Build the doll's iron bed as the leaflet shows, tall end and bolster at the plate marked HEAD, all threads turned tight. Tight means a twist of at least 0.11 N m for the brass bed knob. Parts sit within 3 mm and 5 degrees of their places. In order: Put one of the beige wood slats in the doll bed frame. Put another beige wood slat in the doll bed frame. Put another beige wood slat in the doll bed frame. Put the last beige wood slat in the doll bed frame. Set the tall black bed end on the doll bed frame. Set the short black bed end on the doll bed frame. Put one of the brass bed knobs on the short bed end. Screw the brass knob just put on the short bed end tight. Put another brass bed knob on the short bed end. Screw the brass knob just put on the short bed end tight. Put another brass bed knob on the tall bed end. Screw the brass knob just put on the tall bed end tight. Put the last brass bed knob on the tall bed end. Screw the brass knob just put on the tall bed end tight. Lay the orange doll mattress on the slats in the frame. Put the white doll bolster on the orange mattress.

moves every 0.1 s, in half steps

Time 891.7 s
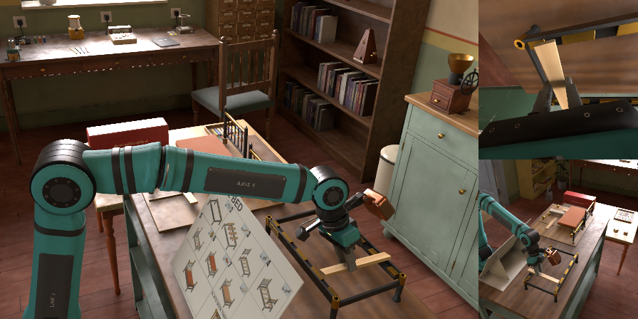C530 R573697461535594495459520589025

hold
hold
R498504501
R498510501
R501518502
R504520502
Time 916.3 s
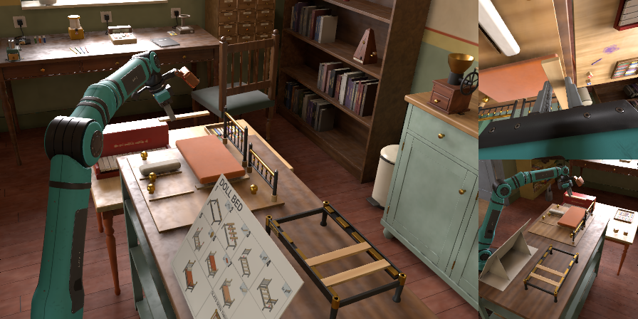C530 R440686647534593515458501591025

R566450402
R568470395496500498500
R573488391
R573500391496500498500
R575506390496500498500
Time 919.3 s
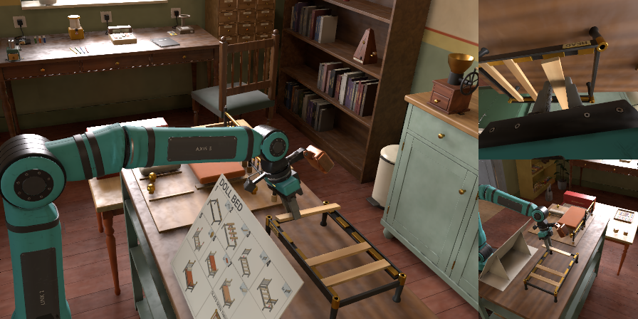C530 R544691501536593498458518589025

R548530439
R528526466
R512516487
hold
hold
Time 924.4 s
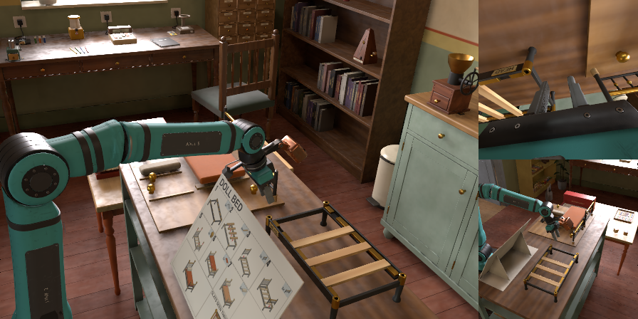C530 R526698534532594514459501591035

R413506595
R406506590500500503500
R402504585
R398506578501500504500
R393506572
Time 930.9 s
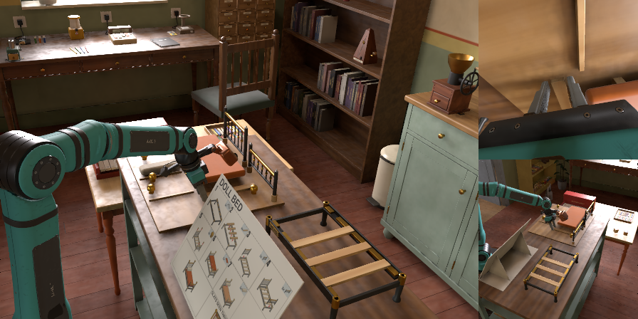C530 R475721568527595513458500591034

R555494522
R564496527502500496500
R569496528
R564500527502500496500
R558500525502500496500
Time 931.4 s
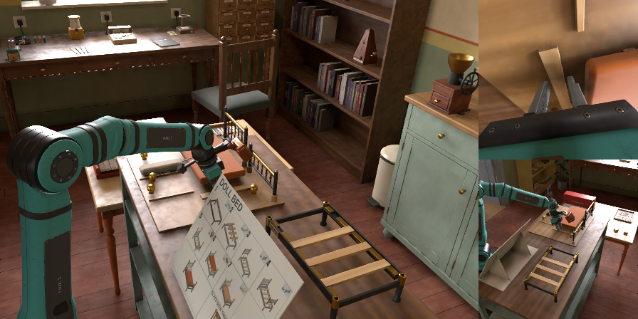C530 R490720574529595513458500591034

R544502518502500496500
R532502510
R517502504
hold
R499496498502500499500
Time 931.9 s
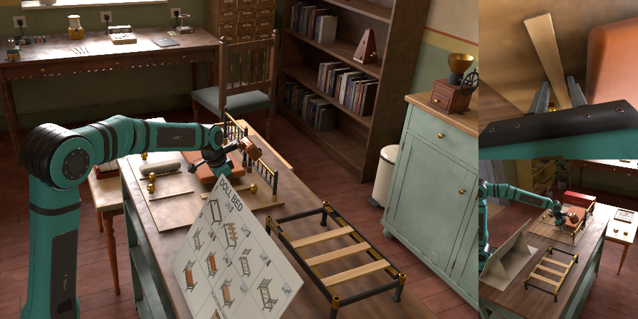C530 R496722577531594514458500591034

hold
hold
R500498497
hold
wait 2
R499496498500500500466
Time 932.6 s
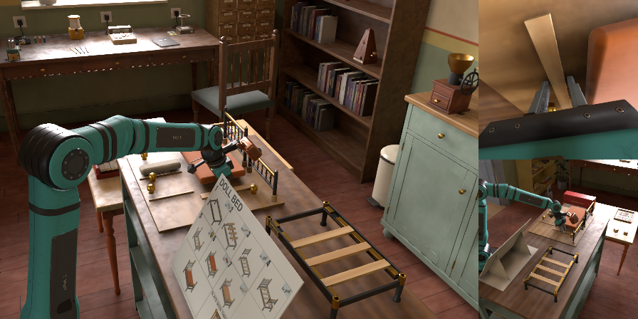C530 R496722577531594514458500591033

hold
hold
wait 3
R500484497
R500468497
R500438497
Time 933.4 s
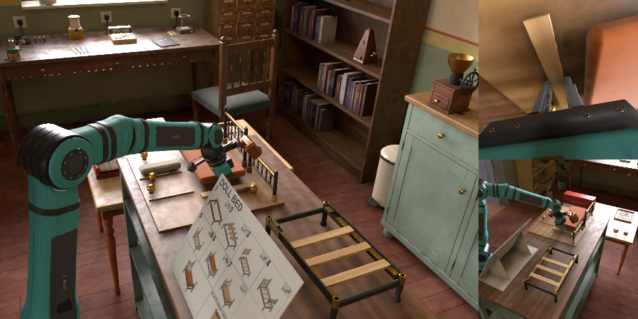C530 R496719577531594514458500591025

R499412498
R499388498
R499378498
R502372496
R504372492
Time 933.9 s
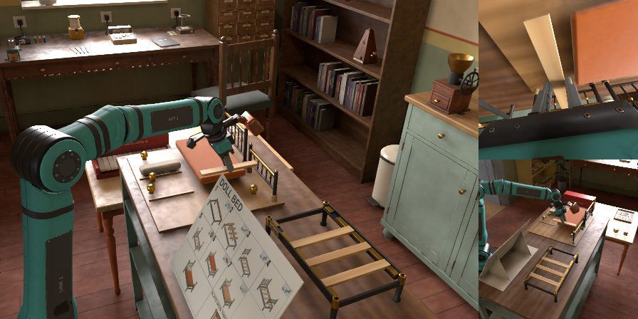C530 R496696577531594514458500591025

R510374484
R519380476501500502500
R538398458504500502500
R550424442505500503500
R554460436505500503500
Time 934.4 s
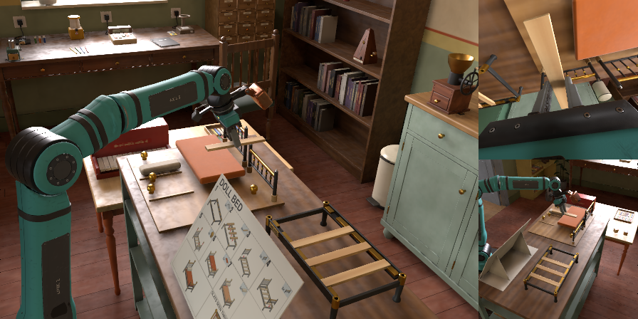C530 R503671571530594516458498591025

R551490439
R555514435504500502500
R562526427505500503500
R569532418507500505500
R575534413507500505500
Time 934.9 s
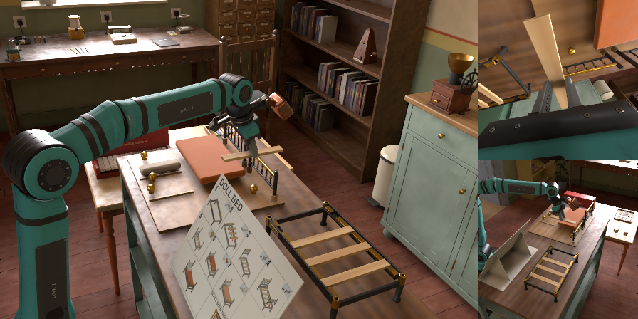C530 R516674556527594520458493591025

R579536410505502503500
R579536410505502503500
R576536410505500503500
R574534411507500505500
R568530419
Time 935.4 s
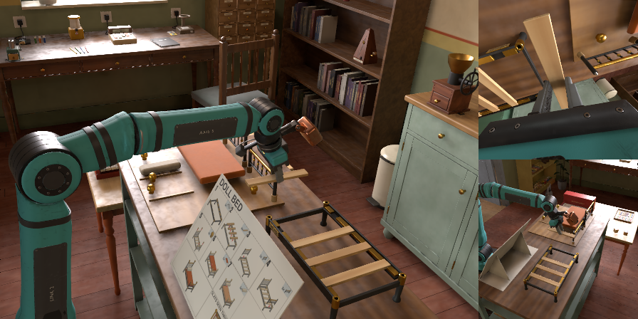C530 R534682536523594525459486590025

R560526431504500505500
R555526438503500503500
R553530439504500502500
R555540438504500502500
R555548441504500502500
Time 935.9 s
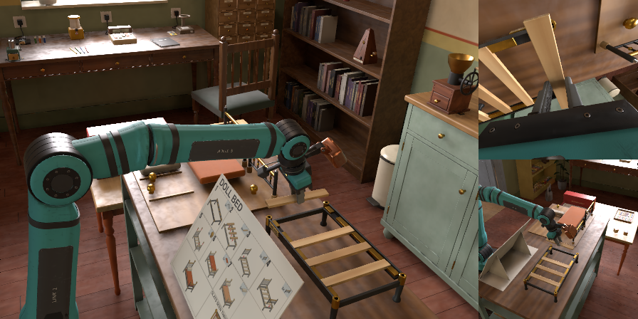C530 R548690521520594528459482590025

R542544460503502503500
R523534478
R509518492500500500500
hold
hold
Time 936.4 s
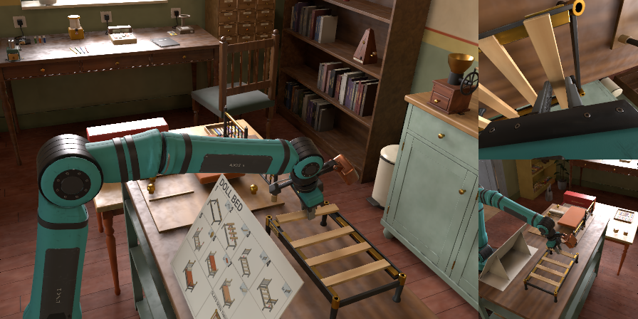C530 R554697515519594529460480589025

hold
hold
hold
R496498501
R494498502
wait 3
R500504503
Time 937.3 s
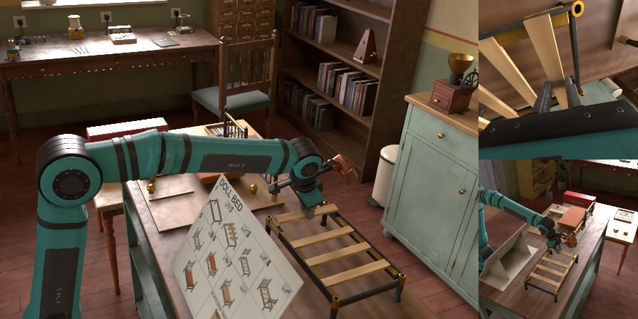C530 R554698516519594529460480589025

R500510503
R501516504
R501518504
R504516505
R507512505
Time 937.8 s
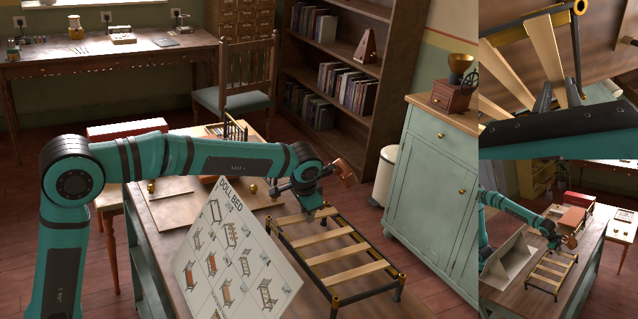C530 R555701517519594529460480589025

R505510503503500495500
R503510500505500490500
R499508496
R499504493500500494500
R499504496489500493500
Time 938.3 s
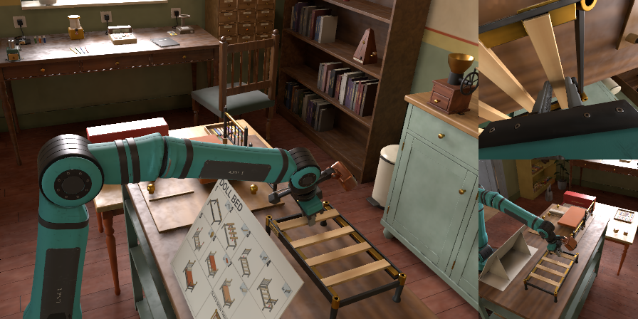C530 R556704517523592531459480589025

R499504498478500490500
R497506500473500486500
R497506500474500488500
R496504501482500491500
hold
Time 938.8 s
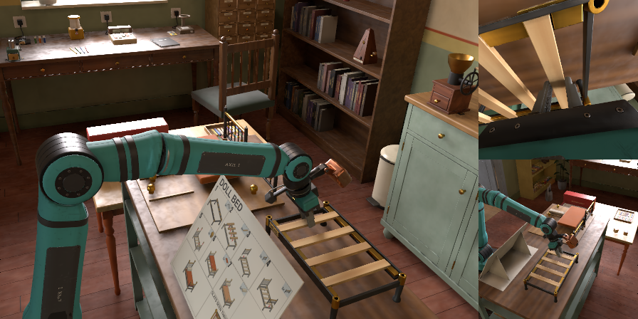C530 R556706516531594515458499591025

hold
hold
R499498498500500500510
hold
hold
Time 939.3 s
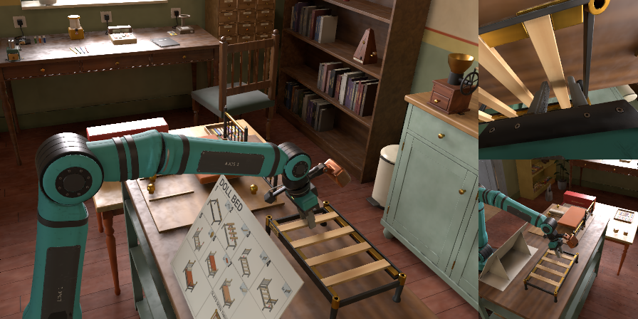C530 R556706516531594514458500591035

hold
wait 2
R493484498
R489470499
R481454503500496500500
R474446516500492500500
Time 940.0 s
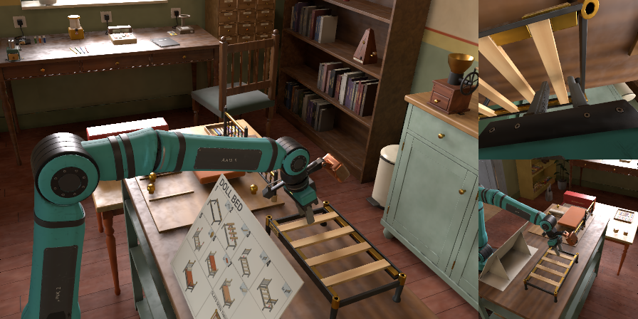C530 R554701517531594515457500590035

R463446547500480500500
R456448579502470499503
R453458600502464499500
R456466603502464499500
R462476592500468500500
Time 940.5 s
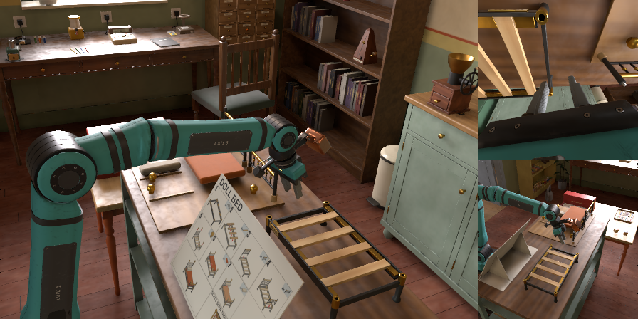C530 R545692533528594521439501579038

R469480581501472502500
R467482585501470502500
R462480598503464500500
R455476611502460499500
R453474618502458499500
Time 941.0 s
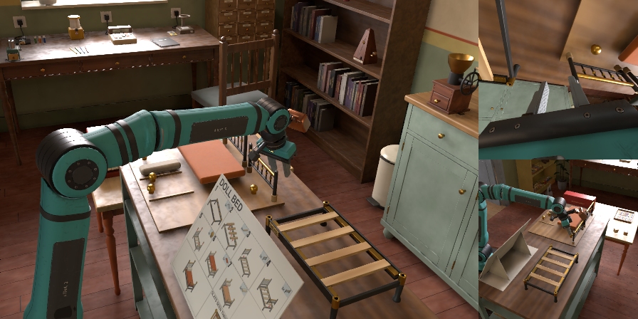C530 R537687554522594527420501560038

R450474621503458500500
R453476621503458500500
R452472619503456500500
R453474621501456502500
R452474619501456502500
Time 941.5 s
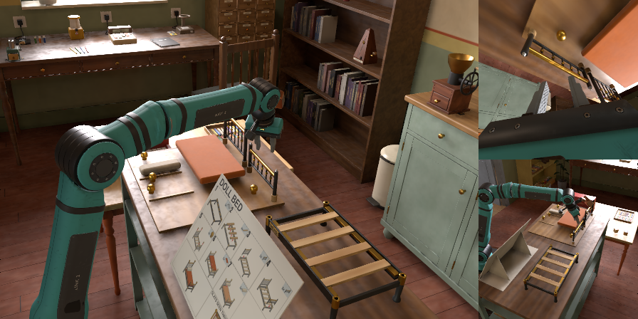C530 R525681585510594534404501527038

R453474621503456500500
R452474619503456500500
R452474617504458502500
R459478603503464503500
R464480588501468502500
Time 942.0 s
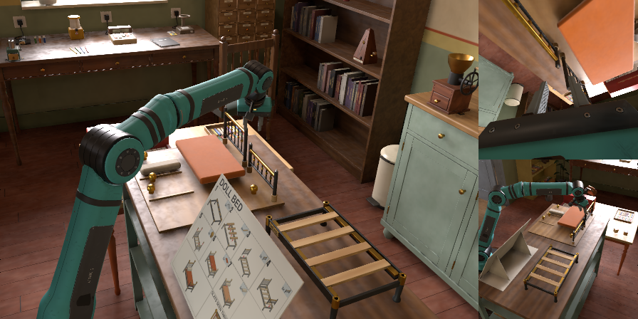C530 R514677611498593536400500495038

R468482580503470500500
R465484582503470500500
R461490593501468502500
R457500604501464502500
R457518601501468502500
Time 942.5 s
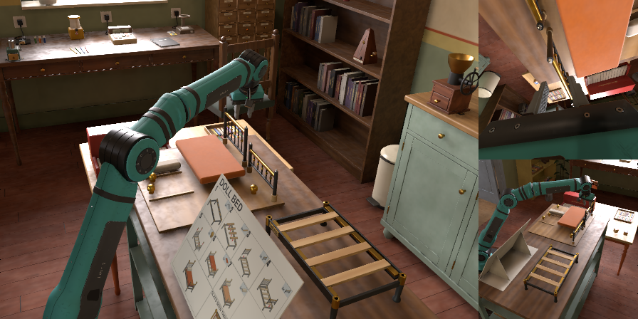C530 R505675633489593535405500469038

R463534589501474502500
R472538560501484502500
R484532534
R492516512503496500500
hold
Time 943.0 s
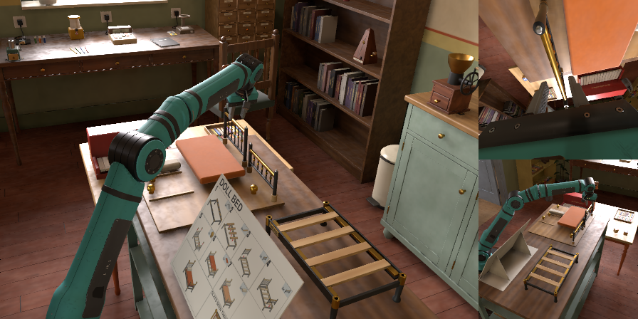C530 R501682643485593534408500460038

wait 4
R502496496
hold
R502496496
hold
hold
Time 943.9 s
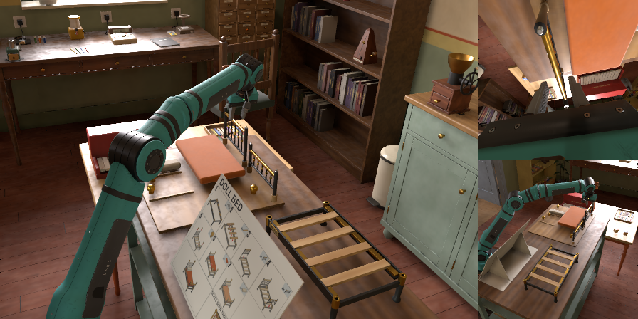C530 R501682643485593534409500459038

R497508500
R495520504
R493534511
R493540514
R492536512
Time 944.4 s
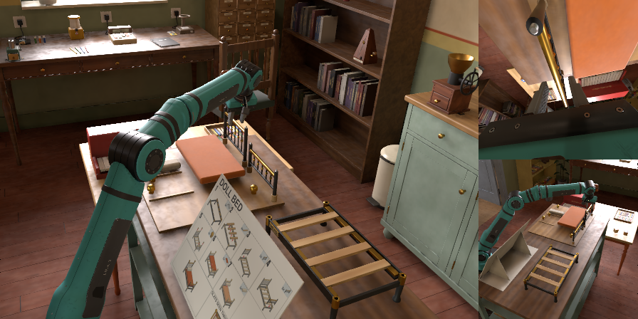C530 R500689646485593534409500459038

R494528508
R495514504
hold
R499498498
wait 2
R500496497500500500462
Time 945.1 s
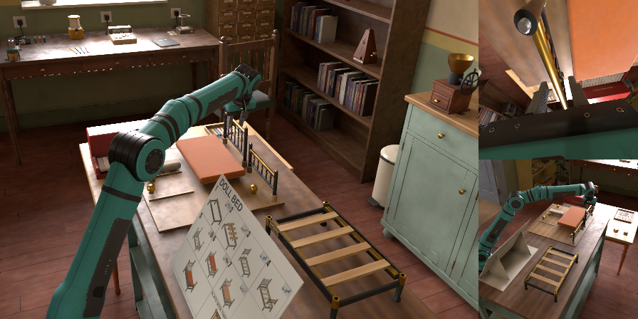C530 R499692647485593534409500459038

hold
hold
hold
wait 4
R497484497
R497468497
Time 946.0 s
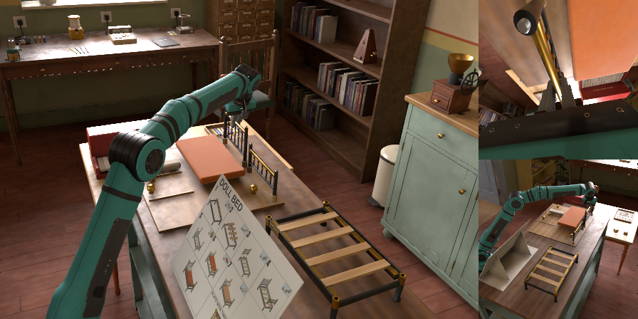C530 R499692647485593534409500460011

R499442496
R499422496
R502398496
R500382494500502500500
R504374486500504500500
